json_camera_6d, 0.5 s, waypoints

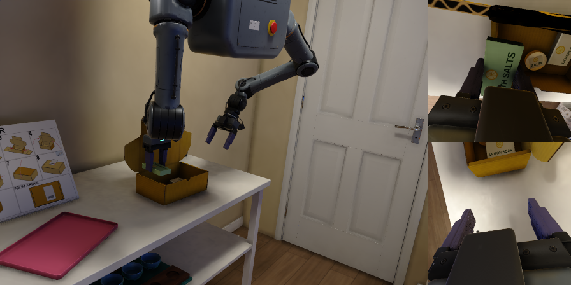R 14 4 1695, -43 88 -21, -77 -24 59, 90. L -217 89 1439, -10 96 26, 68 -12 72, 49. Base. Camera 610, 9 -96 -26
{"right": {"position": [0.014, 0.004, 1.695], "rotation": [-0.474, -0.415, -0.777, -0.769, -0.235, 0.595], "gripper": 0.090}, "left": {"position": [-0.217, 0.089, 1.439], "rotation": [-0.725, -0.250, 0.641, 0.681, -0.121, 0.723], "gripper": 0.049}, "base": [0.000, 0.000, 0.000]}

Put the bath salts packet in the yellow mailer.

{"right": {"position": [0.014, 0.004, 1.695], "rotation": [-0.474, -0.416, -0.776, -0.769, -0.235, 0.595], "gripper": 0.090}, "left": {"position": [-0.204, 0.083, 1.480], "rotation": [-0.758, -0.241, 0.606, 0.645, -0.139, 0.751], "gripper": 0.040}, "base": [0.000, 0.000, 0.000]}
